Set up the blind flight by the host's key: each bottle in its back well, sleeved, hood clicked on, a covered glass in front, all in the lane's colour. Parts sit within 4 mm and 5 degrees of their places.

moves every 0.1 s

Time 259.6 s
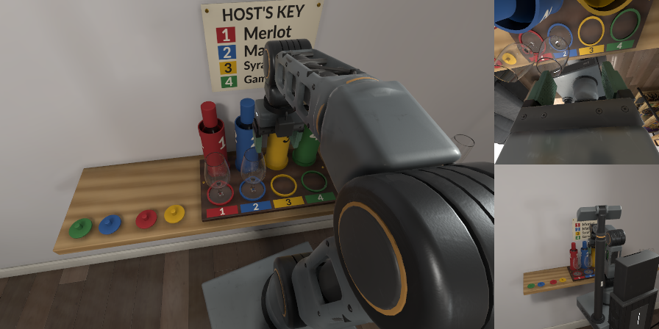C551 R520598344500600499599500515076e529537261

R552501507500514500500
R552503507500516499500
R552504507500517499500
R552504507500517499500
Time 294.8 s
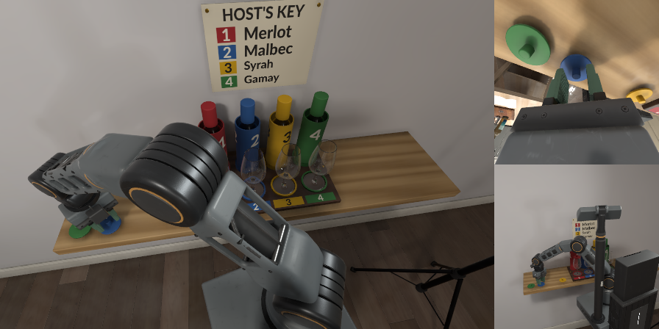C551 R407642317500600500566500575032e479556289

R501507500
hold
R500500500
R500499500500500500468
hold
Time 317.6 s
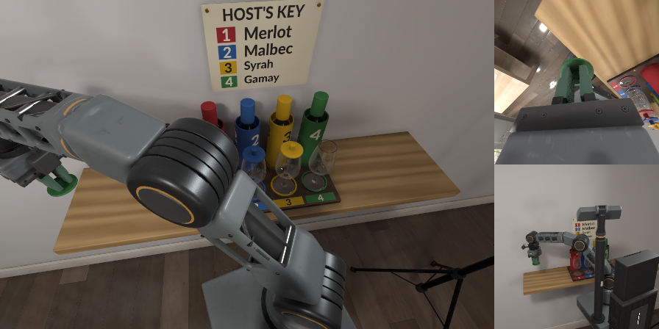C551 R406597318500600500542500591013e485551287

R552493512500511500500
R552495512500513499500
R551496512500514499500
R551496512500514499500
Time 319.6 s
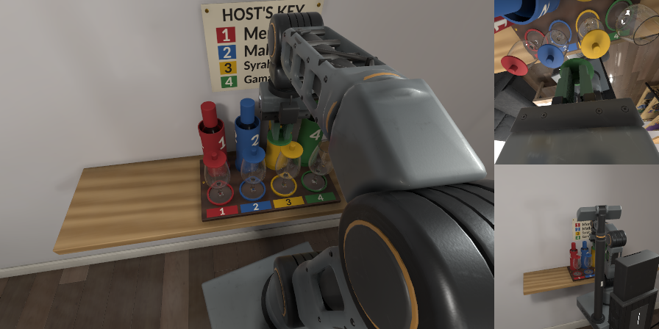C551 R518588342500600500600500508013e529537258

R552497513500511499500
R552502513500509500500
R549508513500507500500
R540516510500505499500
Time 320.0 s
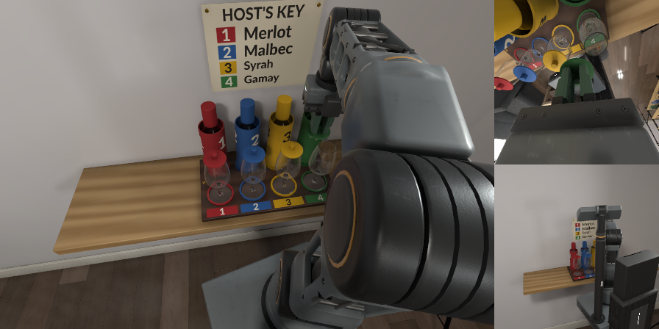C551 R543588347499600500600501491013e526536265

R527522507
R515521504
R506516502
R502508501
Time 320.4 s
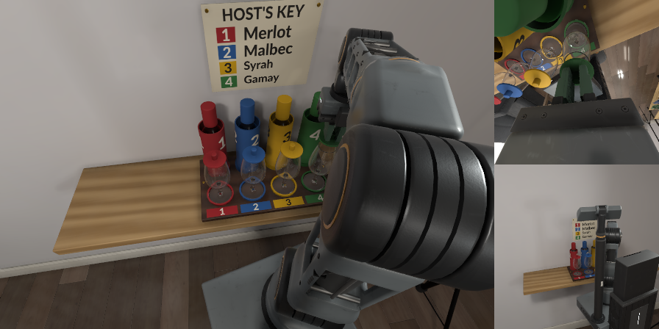C551 R551597349500600500599500489013e527536269

R500503501
hold
hold
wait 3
R501503500
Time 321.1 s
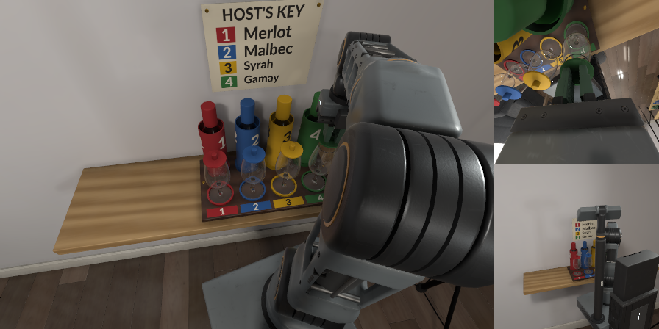C551 R551598349500600500599500489013e527536269

R501506500
R500508501
R500509500
R500508500
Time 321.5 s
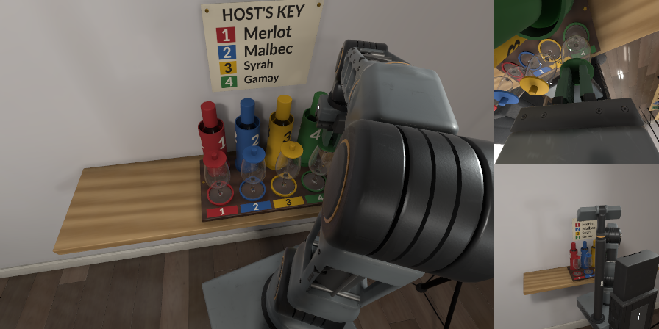C551 R551601349500600500599500489013e527536270

R500506500
hold
hold
hold
R500500500501500500513
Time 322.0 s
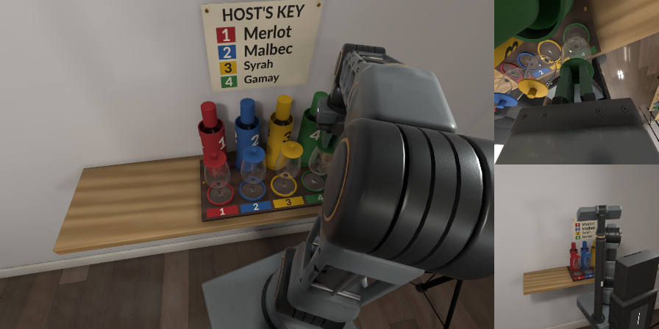C551 R551602349500600500599500489013e527536270

hold
hold
hold
hold
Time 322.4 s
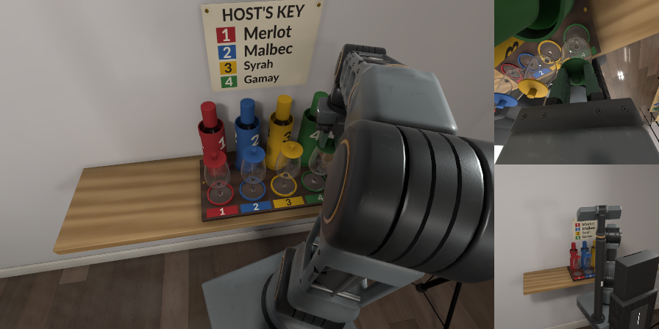C551 R551602349500600500599500489026e527536270

hold
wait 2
R500494500500500500540
R500486500500500500540
R500475500500500500540
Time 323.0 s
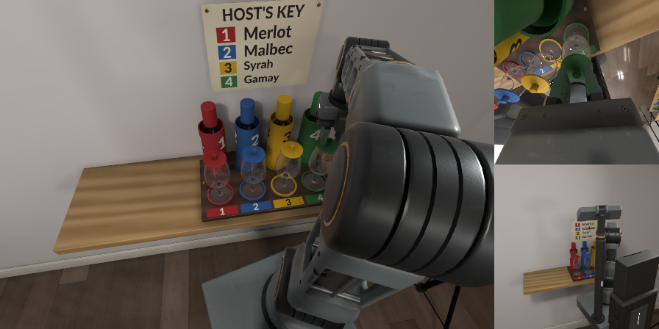C551 R551598349500600500599500489026e527536269

R500466498499500500540
R502462488500500500540
R504464477500500500540
R505472468500500500534
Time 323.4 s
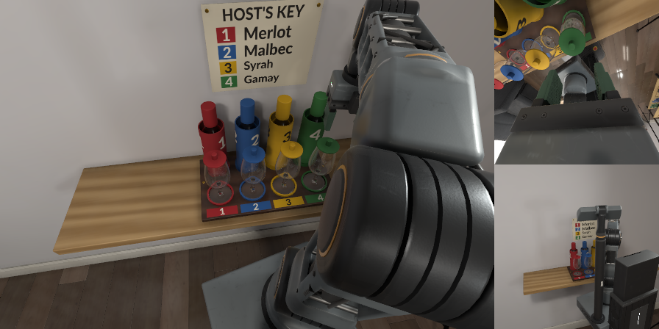C551 R552582342500600500599500489059e525536264

R505481467
R503488474
R502493484
R502498493
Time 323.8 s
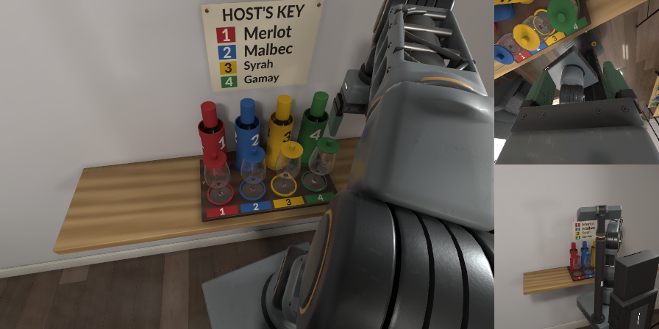C551 R554577332500600500599500489080e521538255

R501500498
R500500500
hold
hold
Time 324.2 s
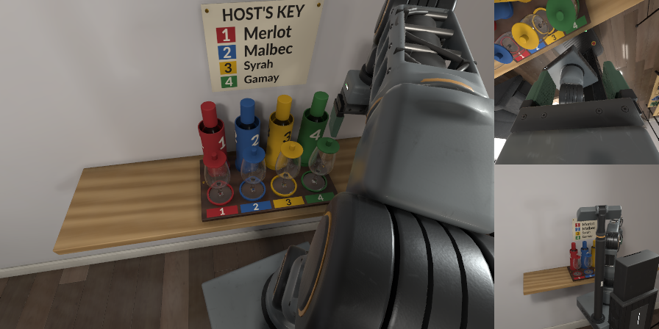C551 R554578332500600500599500489080e520538255

hold
hold
hold
hold
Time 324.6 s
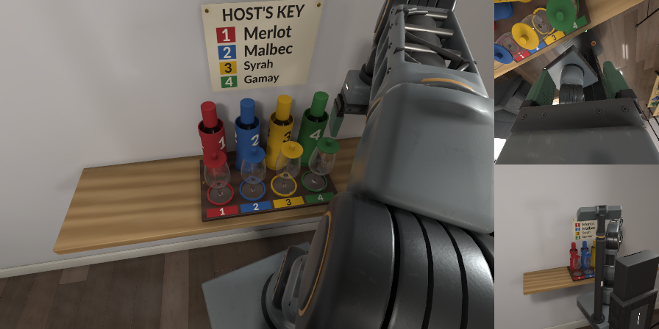C551 R554578332500600500599500489080e520538255

done
